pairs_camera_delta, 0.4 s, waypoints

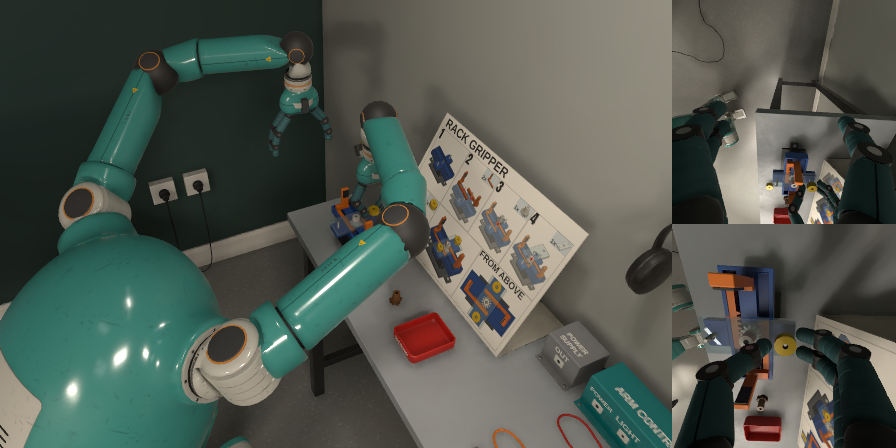R 84 -35 1308, 0 74 68, 87 -34 37, 26, tips 0 -22 145, 12 21 146, -12 21 146. L -83 -197 1389, 0 74 67, 91 -29 31, 123, tips 0 71 146, 12 -70 146, -12 -70 146. Base. Camera 946, 0 -74 -68

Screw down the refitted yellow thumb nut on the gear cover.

R: position x=+1 y=+0 z=-2 rotation rx=+0.4 ry=-37.2 rz=-34.4 thumb thumb_x=+0 thumb_y=+0 thumb_z=+0 index index_x=+0 index_y=+0 index_z=+0 middle middle_x=+0 middle_y=+0 middle_z=+0 | L: position x=+0 y=+0 z=+0 grip=-1 thumb thumb_x=+0 thumb_y=+0 thumb_z=+0 index index_x=+0 index_y=+0 index_z=+0 middle middle_x=+0 middle_y=+0 middle_z=+0 | base forward=+0 left=+0 turn_left=+0.0
